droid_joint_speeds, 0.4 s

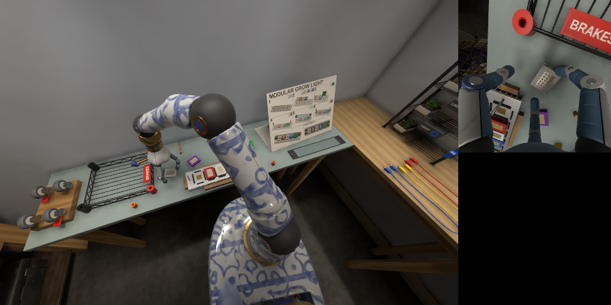R joints -31 40 21 87 -5 62 52, 382 371 53, -20 1 -98, 98 -3 -20, 76, tips 0 -46 147, 40 23 147, -39 23 146. Torso joints 518. Base. Camera 12 140 672, 57 -9 -81, -15 -99 0

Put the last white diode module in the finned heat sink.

[-0.01, 0.10, -0.03, 0.05, -0.02, -0.15, 0.02, 0.53, 0.000, 0.014, 0.000, -0.009, -0.004, 0.000, 0.011, -0.008, 0.000, 0.000, 0.000, 0.000, 0.000]
